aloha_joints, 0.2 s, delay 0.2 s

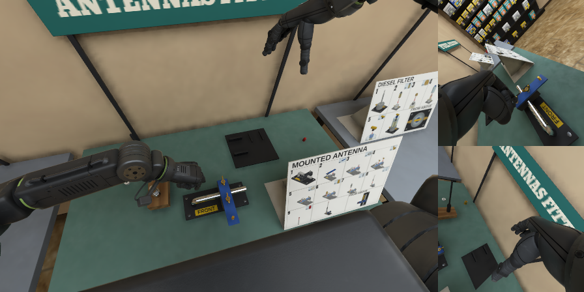R joints 141 71 -110 120 -77 72 -154, 440 -242 519, 0 1 -100, 91 42 0, 81, tips 13 -10 103, 18 89 104, 3 90 105, -11 90 102, -24 88 86. L joints 61 44 -85 128 76 -50 -16, 323 4 223, -1 -9 -100, 10 99 -10, 0, tips 18 -37 67, 14 -40 105, 5 -37 63, -8 -34 55, -19 -33 50. Torso joints 910. Base. Head -14 55. Camera 124 -18 710, 56 -14 -82, -24 -97 0
[1.072, 0.768, -1.478, 2.239, 1.323, -0.868, -0.286, 0.00, 0.018, -0.037, 0.067, 0.014, -0.040, 0.105, 0.005, -0.037, 0.063, -0.008, -0.034, 0.055, -0.019, -0.033, 0.050, 2.458, 1.232, -1.927, 2.092, -1.348, 1.259, -2.695, 1.00, 0.013, -0.010, 0.103, 0.018, 0.089, 0.104, 0.003, 0.090, 0.105, -0.011, 0.090, 0.102, -0.024, 0.088, 0.086, 0.910, 0.000, 0.000, 0.000, -0.243, 0.958]

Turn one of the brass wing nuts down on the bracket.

[0.900, 0.483, -1.537, 2.065, 0.946, -0.815, -0.042, 0.00, 0.017, -0.037, 0.067, 0.014, -0.040, 0.105, 0.005, -0.037, 0.063, -0.008, -0.034, 0.055, -0.018, -0.032, 0.050, 2.458, 1.233, -1.927, 2.092, -1.348, 1.258, -2.695, 1.00, 0.013, -0.010, 0.103, 0.018, 0.089, 0.104, 0.003, 0.090, 0.105, -0.011, 0.090, 0.102, -0.024, 0.088, 0.086, 0.910, 0.000, 0.000, 0.000, -0.242, 0.958]
